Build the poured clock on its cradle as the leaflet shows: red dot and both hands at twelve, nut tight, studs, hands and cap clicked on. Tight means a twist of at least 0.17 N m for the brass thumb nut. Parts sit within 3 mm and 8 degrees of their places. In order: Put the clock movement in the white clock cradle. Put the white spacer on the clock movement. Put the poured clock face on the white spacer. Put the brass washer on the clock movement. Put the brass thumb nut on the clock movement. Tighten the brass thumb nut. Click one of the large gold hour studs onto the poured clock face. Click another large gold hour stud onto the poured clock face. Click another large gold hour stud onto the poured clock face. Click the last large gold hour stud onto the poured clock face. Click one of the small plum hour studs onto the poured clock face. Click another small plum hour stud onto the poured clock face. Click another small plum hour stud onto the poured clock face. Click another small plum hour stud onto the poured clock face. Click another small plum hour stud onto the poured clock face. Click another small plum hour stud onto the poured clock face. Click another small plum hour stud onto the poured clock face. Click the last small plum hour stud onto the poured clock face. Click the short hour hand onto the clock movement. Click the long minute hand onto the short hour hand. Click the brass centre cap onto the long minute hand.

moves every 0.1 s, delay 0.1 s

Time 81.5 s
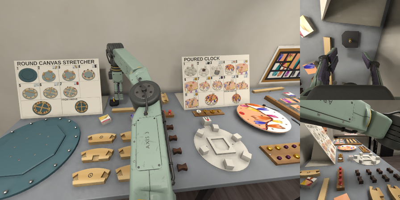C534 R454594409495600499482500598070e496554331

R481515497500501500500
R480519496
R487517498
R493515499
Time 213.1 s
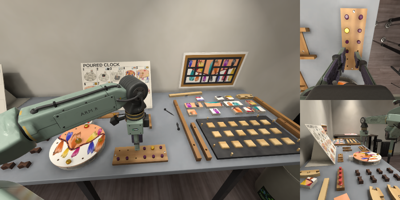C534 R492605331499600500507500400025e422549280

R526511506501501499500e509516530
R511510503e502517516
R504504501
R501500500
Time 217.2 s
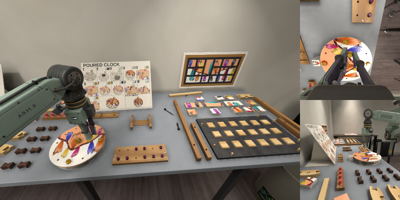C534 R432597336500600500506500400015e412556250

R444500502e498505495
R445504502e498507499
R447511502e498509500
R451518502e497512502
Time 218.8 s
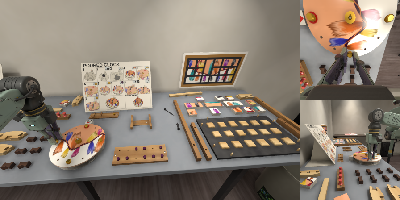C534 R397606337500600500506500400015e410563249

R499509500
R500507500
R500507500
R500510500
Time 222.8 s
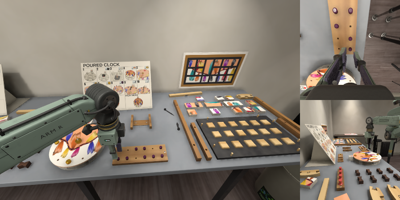C534 R466608321499600500507500400020e413553249

hold
hold
hold
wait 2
R500508499
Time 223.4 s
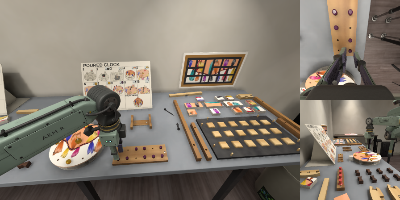C534 R467608321500600500506500400020e413553249

R500515499
R500517499
R500513500
R500508500e499501499
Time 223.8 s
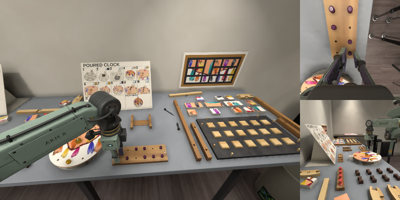C534 R467614321500600500506500400020e412557250

hold
hold
R500500499500500500480
hold
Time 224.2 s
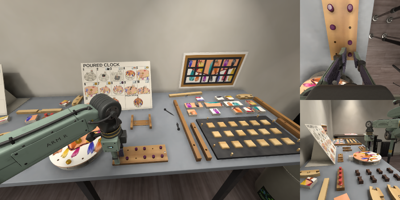C534 R467615321500600500506500400019e412556249

hold
hold
hold
hold
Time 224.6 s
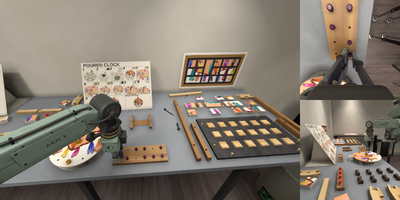C534 R467615321500600500506500400010e412556249

hold
hold
hold
hold
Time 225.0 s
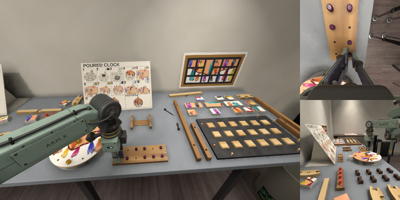C534 R467615321500600500506500400009e412556249

R500486501
R497472502
R483468507e503490494
R466473514e501495492
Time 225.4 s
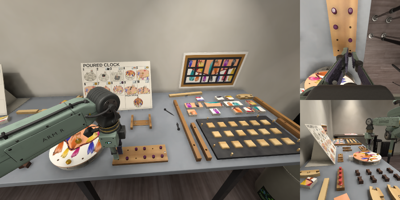C534 R466608321499600500506500400009e412555249

R453480519e500500495
R448487521e499503499
R447491521e499503501
R446492522e499503504
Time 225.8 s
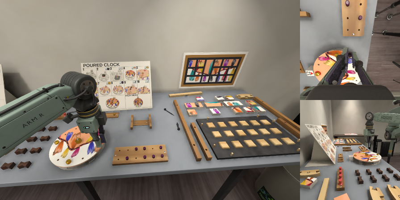C534 R444599330501600500506500400009e412554247

R445493522e499504508
R445494522e499504512
R446498522e500503514
R447503522e500505516
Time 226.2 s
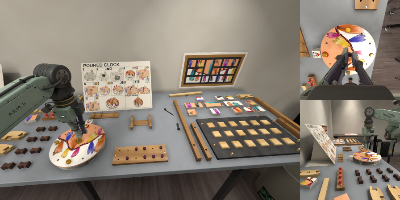C534 R424597338501600500506499400009e412556251

R448512521e499509518
R452519519e499511517
R463523515
R477521510
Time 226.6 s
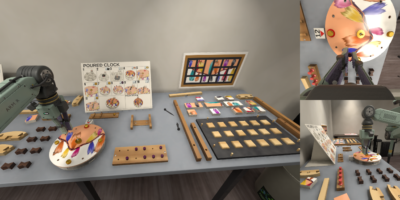C534 R403603347501600499506499400009e412560260

R489514505
R497506502
hold
hold
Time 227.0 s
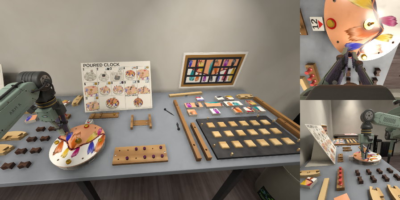C534 R400606349500600500506500400009e411562260

hold
R499500500
hold
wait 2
R500504500
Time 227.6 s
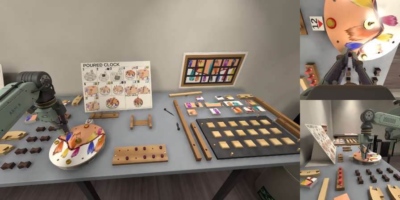C534 R400606349500600500506500400009e411562260

R500508501
R500509501
R500508500
R500508500
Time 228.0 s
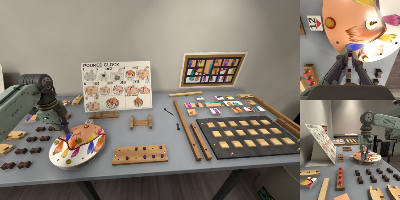C534 R400609349499600500506500400009e411564261

R500510500
R500511500
R500509500
R500507500
R500504500
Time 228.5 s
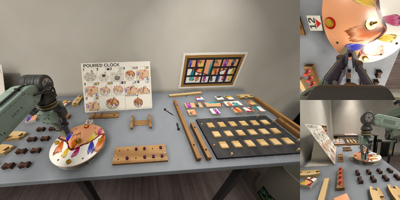C534 R400609349499600500507501400009e411564261

R500501500
R500498500
hold
hold
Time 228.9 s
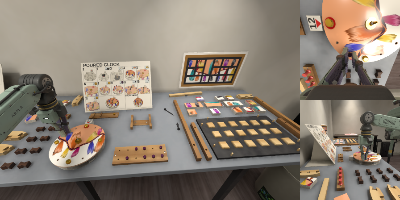C534 R400609349500600500506500400009e411564260

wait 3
R500500500
R500501500500500500511e501496499
Re501496499
hold
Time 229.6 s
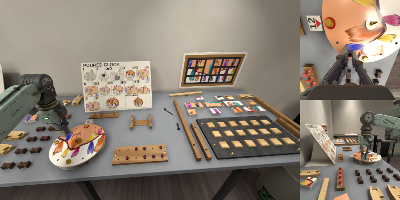C534 R400609349500600500506500400013e411563260

hold
hold
hold
R504490499
R511479497
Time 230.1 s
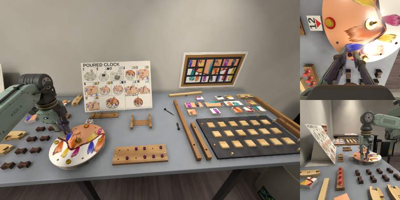C534 R400608349500600500506500400020e411562260

R525473492
R538476487e502485487
R545482484e501487484
R549488483e501490485
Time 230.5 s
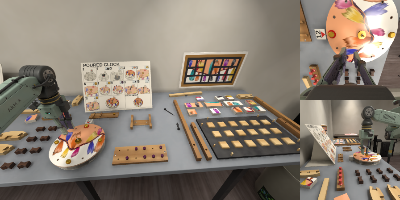C534 R412598345499600500506500400020e412557256

R550496482e501493487
R551501483e501495490
R550505483e500498492
R551508482e500499494
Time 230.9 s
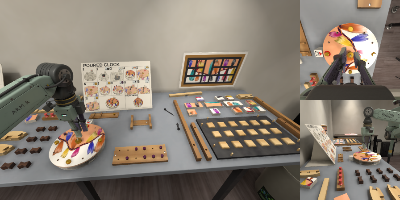C534 R432597337499600500506501400020e412555251

R550509482e500499497
R550508483e501497500
R551509483e501496503
R550509483e502495506
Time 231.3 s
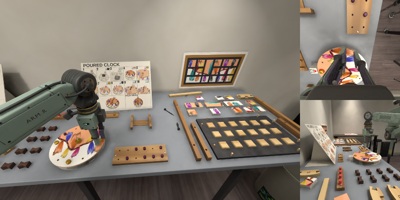C534 R453601330499600500506500400020e413553251

R549508483e503493509
R547509484e503493512
R535512488e502497511
R521515493e500501507
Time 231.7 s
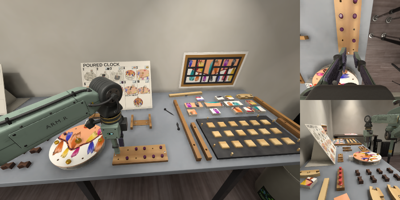C534 R472604323499600500506500400020e414550255

R509511498
R503505500500500499500
R501501500
hold
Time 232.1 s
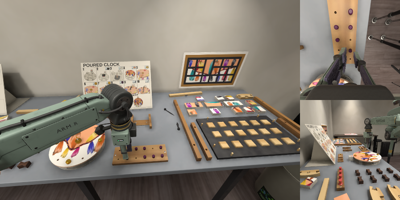C534 R476608322499600500506500400020e414551256

hold
hold
hold
R501508499
R501515499
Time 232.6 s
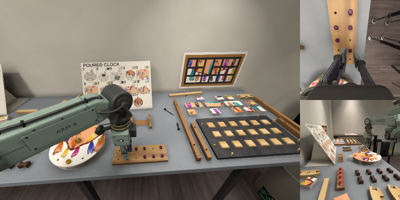C534 R476609322500600500506500400020e414551256

R500517499
R500514499
hold
R500503500
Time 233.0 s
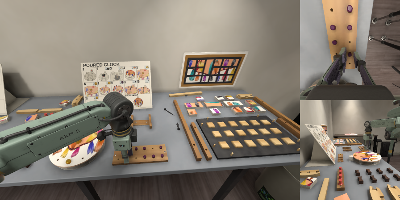C534 R476614321500600500507500400020e413554256

hold
R500500500500500500480
hold
hold
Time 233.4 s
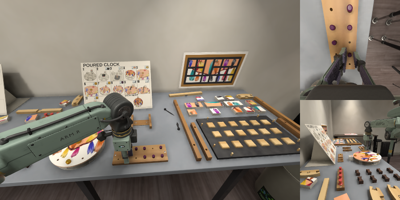C534 R476615321500600500506500400016e413554257

hold
hold
hold
hold
